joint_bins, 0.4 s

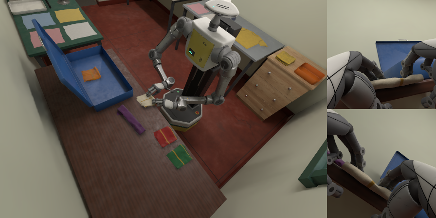R joints 24 26 -82 99 -66 -82 104, 525 -23 770, 81 1 -58, 58 1 81, 46, tips 13 20 134, 25 82 135, 7 82 136, -11 43 71. L joints -10 14 -32 106 1 8 29, 526 57 772, 61 -66 -43, -58 0 -81, 42, tips 14 -23 134, 25 -81 135, 6 -82 135, -11 -43 70. Torso joints 677. Base. Camera 993 576 1776, -41 -36 -84, -80 59 14

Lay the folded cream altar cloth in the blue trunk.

129 127 129 127 126 127 128 77 129 132 128 128 124 128 128 123 128 128 128 128 129 127 128 128 127 129 127 78 129 124 128 128 134 128 128 134 128 129 128 128 128 128 128 128
